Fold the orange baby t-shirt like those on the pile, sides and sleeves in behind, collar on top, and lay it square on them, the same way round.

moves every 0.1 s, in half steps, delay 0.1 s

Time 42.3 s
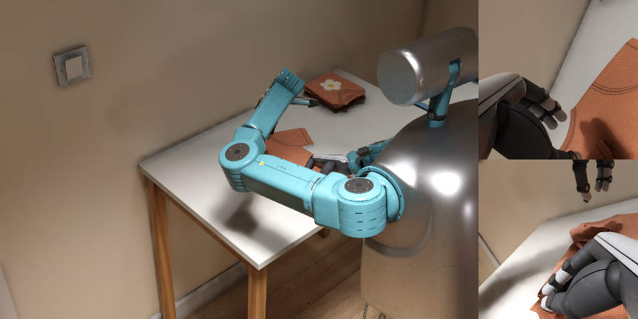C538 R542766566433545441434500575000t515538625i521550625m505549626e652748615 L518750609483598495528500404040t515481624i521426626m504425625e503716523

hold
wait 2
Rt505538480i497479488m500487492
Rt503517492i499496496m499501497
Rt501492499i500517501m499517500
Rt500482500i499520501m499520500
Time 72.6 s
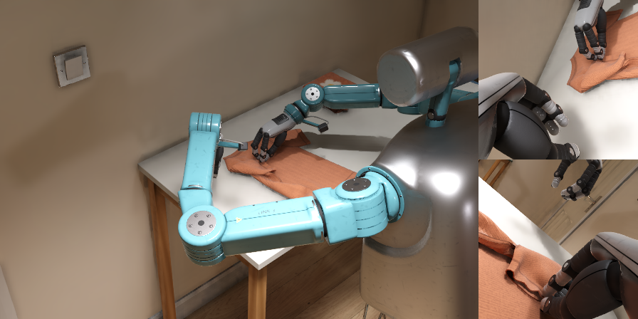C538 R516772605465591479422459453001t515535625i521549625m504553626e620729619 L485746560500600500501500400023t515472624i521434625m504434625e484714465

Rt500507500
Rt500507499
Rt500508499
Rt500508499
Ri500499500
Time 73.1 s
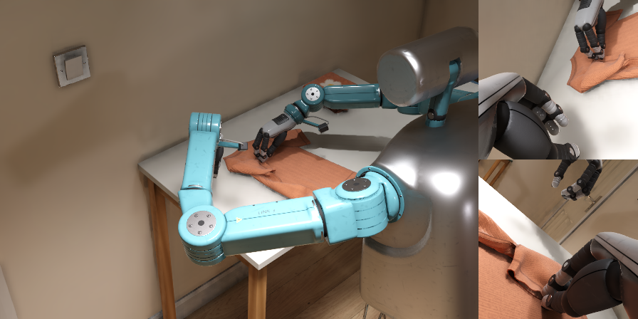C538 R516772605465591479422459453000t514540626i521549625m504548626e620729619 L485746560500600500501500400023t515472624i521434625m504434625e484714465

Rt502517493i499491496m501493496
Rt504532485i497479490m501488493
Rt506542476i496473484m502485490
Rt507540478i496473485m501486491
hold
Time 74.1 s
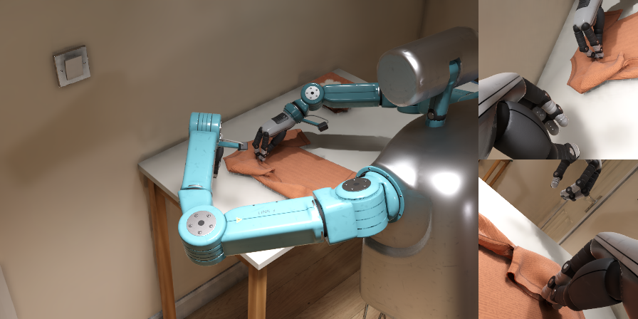C538 R516771605466591479421460453000t513547624i521547625m504545625e620728619 L485746560500600500501500400023t515472624i521434625m504434625e484714465

R494486501
R494486501501500498500
R497488501501500498500
R497490501
R497494501501500498500t502496501i500503501m500505501
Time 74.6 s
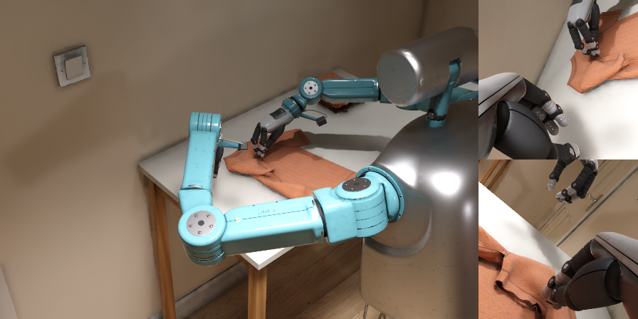C538 R515767605467592480421462453000t513547624i521547625m504545625e619725619 L485746560500600500501500400023t515472624i521434625m504434625e484714465

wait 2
Rt501498500
Rt501503499i499495498m500501500
Rt502508497i498492497m500499499
Rt502514494i498489495m501497498
Rt503516493i498487494m501496498
Rt504518492i498485493m501495497
Rt504522489i498481491m500494496
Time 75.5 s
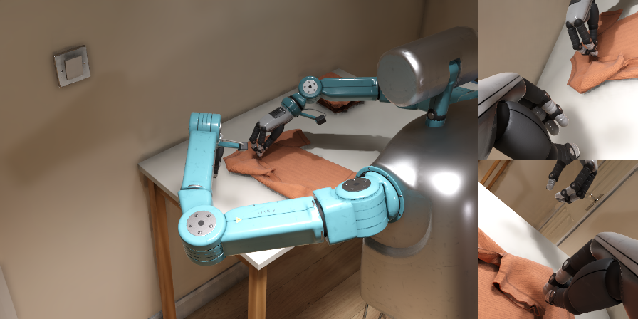C538 R515767605468593480420462453000t514547623i521551626m504548624e618725619 L485746560500600500501500400023t515472624i521434625m504434625e484714465

Rt505523489m500493496
Rt505522489i501480491m501494496
Rt504518492i499484493m501495498
hold
Rt504519491i498483492m501494497
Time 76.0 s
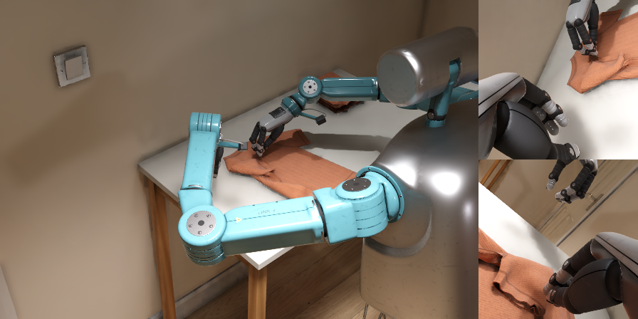C538 R515767605468593480420462453000t514548623i521551626m504548624e618725619 L485746560500600500501500400023t515472624i521434625m504434625e484714465

Rt503513494i497488495m501496498
hold
Rt503516493i497486494m500495497
Rt503515493m500496497
Rt503514494i499485494
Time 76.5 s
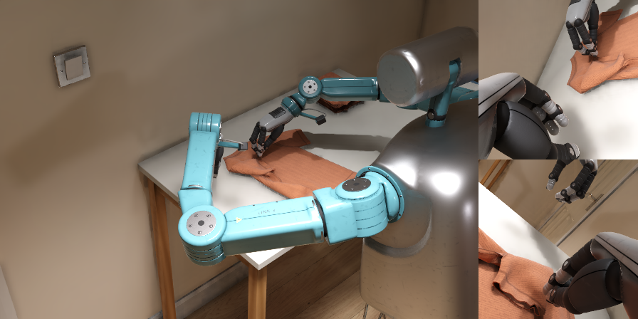C538 R515767605468593480420462453000t514548623i520552626m504548625e618725619 L485746560500600500501500400023t515472624i521434625m504434625e484714465

Rt504514494i502485494m501496498
Rt504516493i502484493m501496498
Ri500484493
Rt503515493
R501500498502500497500t503505497i500494497m500503499
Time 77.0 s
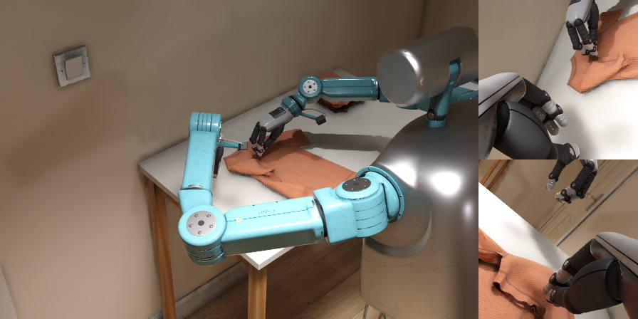C538 R515767605468593480420462453000t514548623i521552626m504548624e618725619 L485746560500600500501500400023t515472624i521434625m504434625e484714465

R501500498504500493500t502488501i500508500m500510501
R499500497507500490500t501477502i500515500m500522503
R499500497508500488500t501477503i500516501m500518502
R499500497510500485500t500485501i500510500m500511500
R499502497509500482500
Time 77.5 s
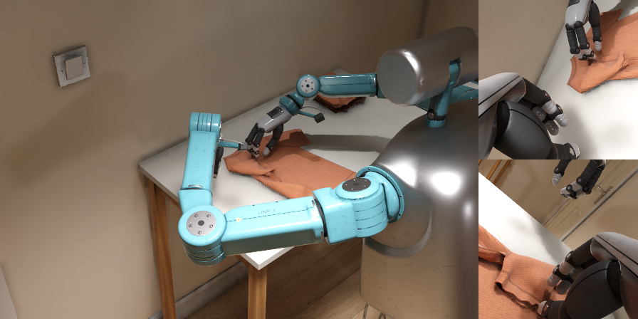C538 R515767605475596485418471451024t515528625i521567626m504568626e616721620 L485746560500600500501500400023t515472624i521434625m504434625e484714465

R498500496509500482500i500501499
R498500496509500482500
R499504497510500485500e478472493
R499506497508500488500
R499508497507500490500
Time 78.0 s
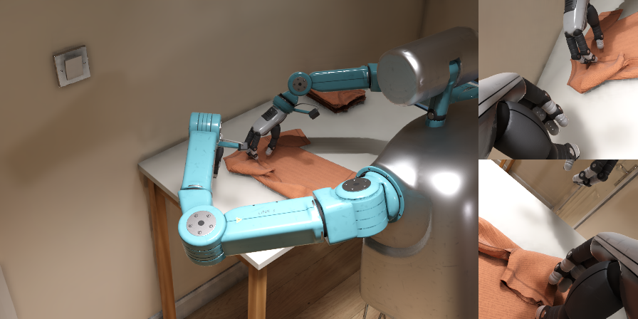C538 R515768604490599494415489449030t515524624i521569625m504569626e610714618 L485746560500600500501500400023t515472624i521434625m504434625e484714465

R499510497507500490500
R499510497505500492500
R498510499504500493500
R498510499503500495500
R499508497502500494500
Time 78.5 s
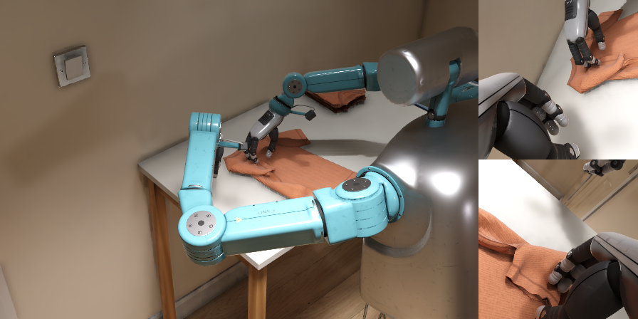C538 R515770604498600499414498449030t515524624i521569625m504569626e606712616 L485746560500600500501500400023t515472624i521434625m504434625e484714465

hold
hold
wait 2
R500502500
R500504500
R500506500
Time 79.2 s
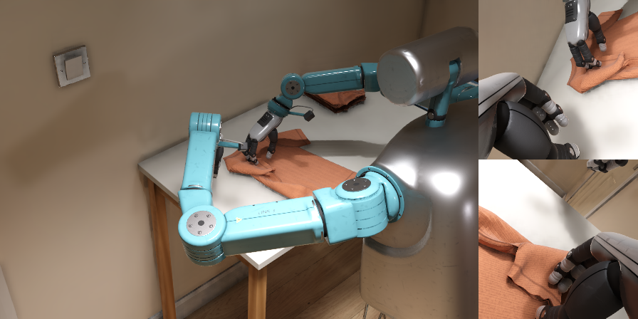C538 R516771604500600499414500449030t515524624i521569625m504569626e605712615 L485746560500600500501500400023t515472624i521434625m504434625e484714465

R500506500
hold
hold
hold
R498502499499500504500t500505500i500495500m500495500
R497502498497500508500
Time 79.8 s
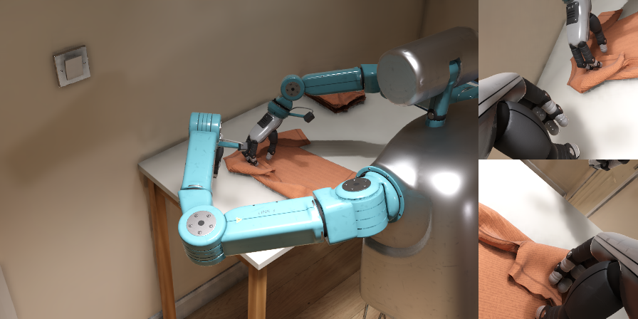C538 R516772604500600499414500449030t515524624i521569625m504569626e605713615 L485746560500600500501500400023t515472624i521434625m504434625e484714465

R494502498t500505500i500495500m500494500
R494502498t500504500i500495500m500494500
R493500496t500504500i500495500m500494500
R495500497t500504500i500495500m500494500
R495500497t500504500i500495500m500494500
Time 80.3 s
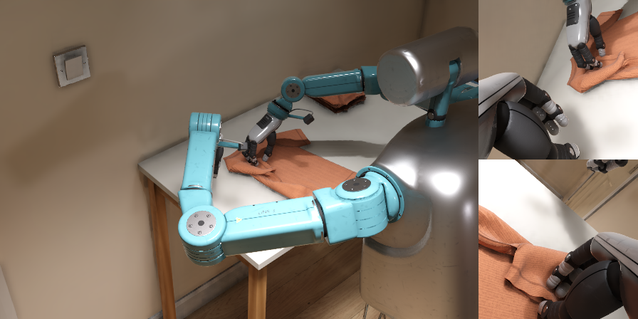C538 R514772603497600498414496449015t515531624i521561625m504561626e605714614 L485746559500600500501500400023t515472624i521434625m504434625e484714465

R495502497t500504500i500495500m500494500
R495502497t500504500i500495500m500494500
R495500497t500505500i500494500m500494500
Rt500505500i500494500m500494500
Rt499506500i500494499m500494499
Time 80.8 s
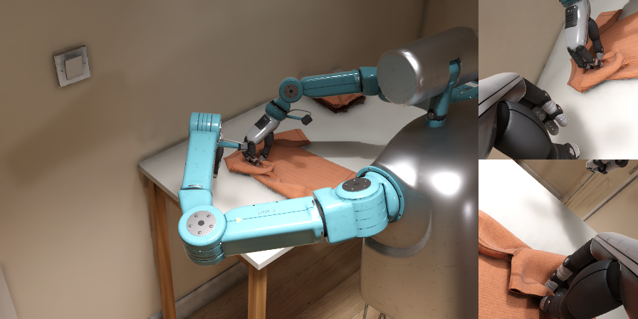C538 R513772602497600498414496449003t516536625i521555626m504553626e604714613 L485746559500600500501500400023t515472624i521434625m504434625e484714465

R500502500t499507499i500494498
Rt500507499i499496499m500497499
Rt502520493i498487495m501493496
Rt504533484i497478490m501488493
Rt506543476i496471484m502484490
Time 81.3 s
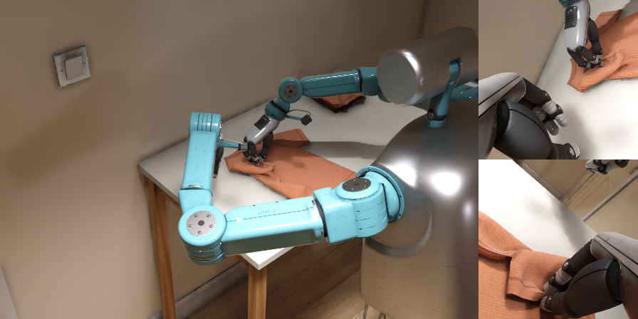C538 R513772602497600498414496449000t515537626i521551626m504549626e603714613 L485746559500600500501500400023t515472624i521434625m504434625e484714465

hold
hold
hold
Rm502485491
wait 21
R500498500
R498494499
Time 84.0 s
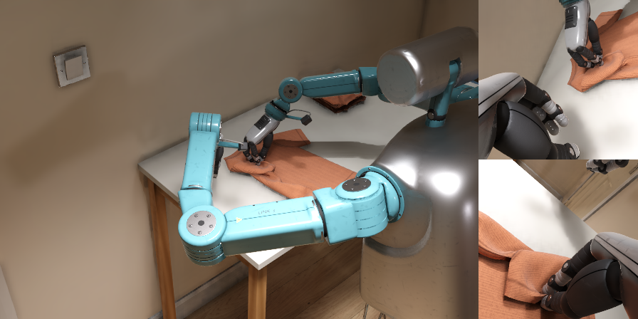C538 R513772602497600498414496449000t515538625i522550625m504548626e603714613 L485746559500600500501500400023t515472624i521434625m504434625e484714465

R497488501
R497484501
R498484499
R497486498
R497488501
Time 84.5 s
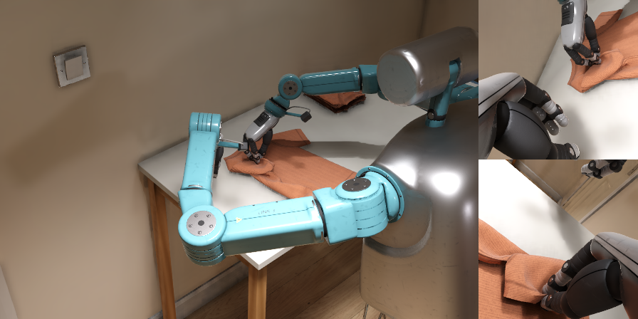C538 R512770602497600498414496449000t515538625i522549625m504548626e603713613 L485746560500600500501500400023t515472624i521434625m504434625e484714465

R497490501
hold
hold
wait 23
R498492499
R495484497
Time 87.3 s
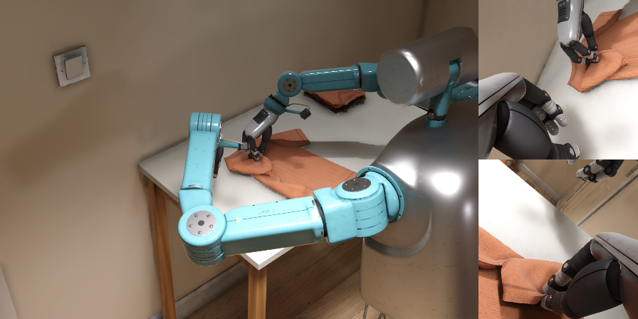C538 R512767602497600498414496449000t515538625i522549625m504548626e603712613 L485746560500600500501500400023t515472624i521434625m504434625e484714465

R493478496501502498500
R490474493
R487470491501502498500e484474492
R484468492501504498500
R482468491502504497500
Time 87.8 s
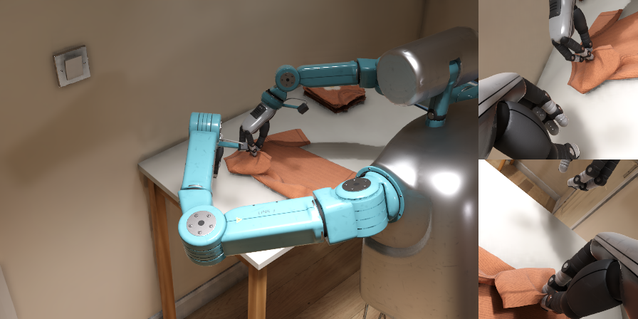C538 R509762600498600499414498450000t515538625i522549625m504548626e601708612 L485746560500600500501500400023t515472624i521434625m504434625e484714465

R482470488501502496500
R478472486501502496500
R477472485502504497500
R475476484502504497500
R476480482502502497500
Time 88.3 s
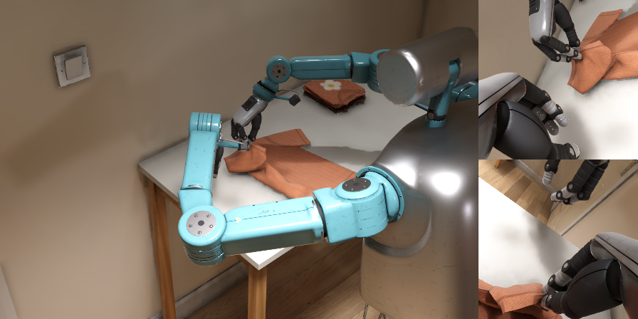C538 R504753597501600500412501453000t515538625i522549625m504548626e594703607 L485746560500600500501500400023t515472624i521434625m504434625e484714465

R476482482502502497500
R478486483
R483490486503502499500
R488494490501502498500
R492496495501502498500
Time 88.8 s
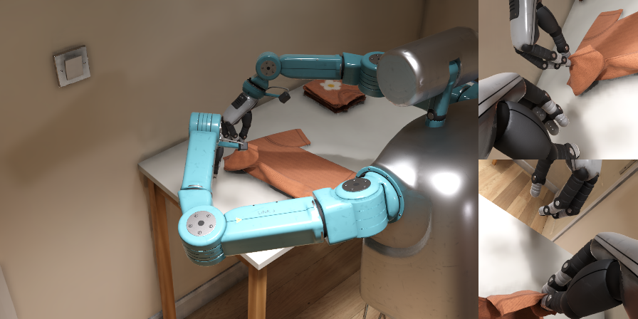C538 R498749593504600502411504454000t515539625i522549625m504548626e587700598 L485746559500600500501500400023t515472624i521434625m504434625e484714465

hold
R500500500
hold
hold
hold
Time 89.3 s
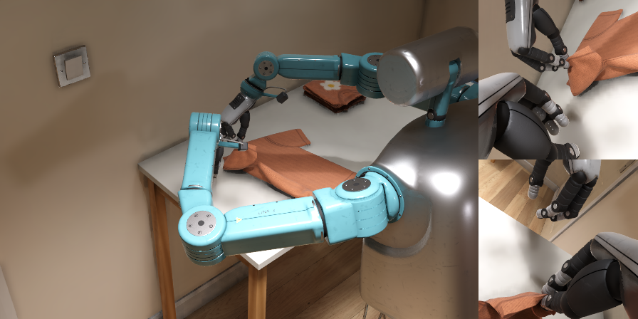C538 R498749592505600502411505455000t515539625i522549625m504548626e586700596 L485746560500600500501500400023t515472624i521434625m504434625e484714465

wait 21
R504500505498500503500
R510500511497498505500
R515500517496498507500
R518500519493498510500
R522502521494498513500
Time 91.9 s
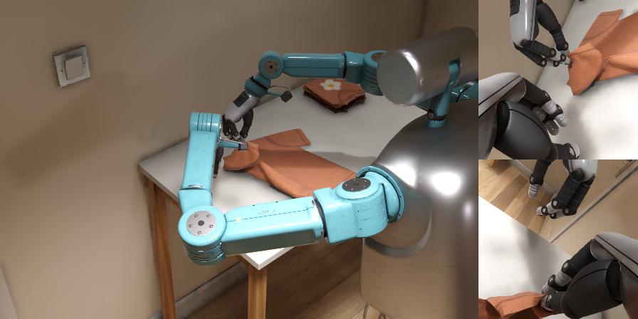C538 R500749594500600500411500454000t515539625i522549625m504548626e590701601 L485746560500600500501500400023t515472624i521434625m504434625e484714465

R524502525494498513500e541506543
R526502526491496513500
R527502528490496515500
R528508530493498514500
R528512530493498514500
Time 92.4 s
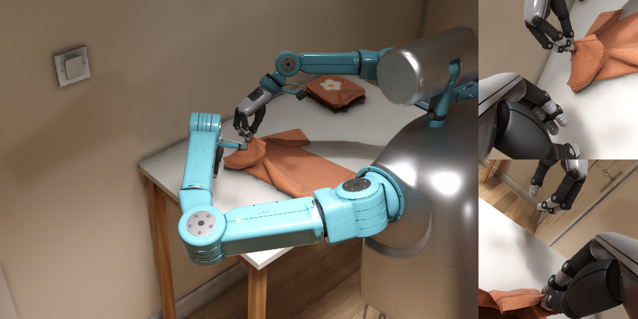C538 R506749601487599493413485452000t515539625i522549625m504548626e601704613 L485746560500600500501500400023t515472624i521434625m504434625e484714465

R530522531491496513500
R530528531491496513500
R529532529491496513500
R526532526492496512500
R523532523493498510500
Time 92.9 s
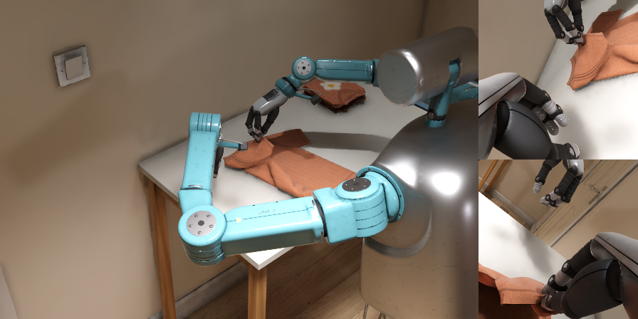C538 R512755608476596486417472451000t515539625i522549625m504548626e613714619 L485746560500600500501500400023t515472624i521434625m504434625e484714465

R520534520493500510500
R516534515493500510500e522528503
R515534514495500508500
R512532510496500507500
R511528509497500508500
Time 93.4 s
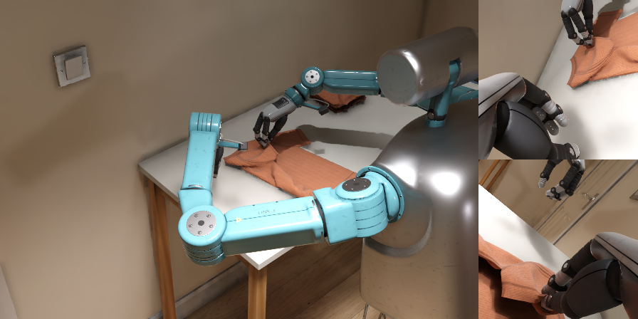C538 R517764613467592480421461453000t515539625i522549625m504548626e619723620 L485746559500600500501500400023t515472624i521434625m504434625e484714465

R509524508498500506500
R506520506498500503500
hold
R500504500
hold
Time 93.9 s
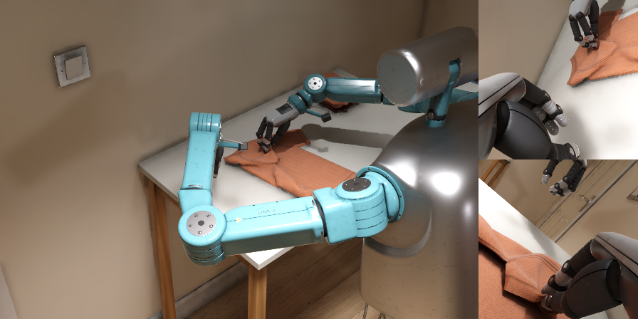C538 R519769615464591478422458454000t515539625i522549625m504548626e621728619 L485746559500600500501500400023t515472624i521434625m504434625e484714465

hold
R499500497
R499500494501500498500
R497502493
R497502491502500497500
R496502488502500497500
